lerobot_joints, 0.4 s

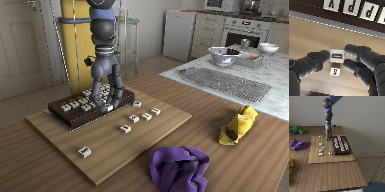R joints 82 45 -112 96 -62 -10 31, 737 -312 94, 2 0 -100, -34 94 -1, 24, tips 0 -24 176, 15 23 178, -15 23 178. Torso joints 884. Base. Camera 1334 -627 475, -69 56 -46, 61 79 4
{"j1.pos": 81.6, "j2.pos": 44.5, "j3.pos": -111.8, "j4.pos": 95.8, "j5.pos": -62.2, "j6.pos": -10.2, "j7.pos": 30.6, "grip.pos": 16, "thumb_x.pos": 0.0, "thumb_y.pos": -23.6, "thumb_z.pos": 176.2, "index_x.pos": 15.2, "index_y.pos": 23.0, "index_z.pos": 177.7, "middle_x.pos": -15.2, "middle_y.pos": 23.2, "middle_z.pos": 178.1, "t1.pos": 883.6, "forward.pos": 0.0, "left.pos": 0.0, "turn_left.pos": 0.0}

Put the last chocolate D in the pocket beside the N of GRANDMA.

{"j1.pos": 84.5, "j2.pos": 51.1, "j3.pos": -120.2, "j4.pos": 110.7, "j5.pos": -57.9, "j6.pos": -15.6, "j7.pos": -14.5, "grip.pos": 6, "thumb_x.pos": 0.0, "thumb_y.pos": -19.5, "thumb_z.pos": 174.8, "index_x.pos": 15.2, "index_y.pos": 20.0, "index_z.pos": 177.0, "middle_x.pos": -15.2, "middle_y.pos": 19.4, "middle_z.pos": 177.1, "t1.pos": 884.7, "forward.pos": 0.0, "left.pos": 0.0, "turn_left.pos": 0.0}
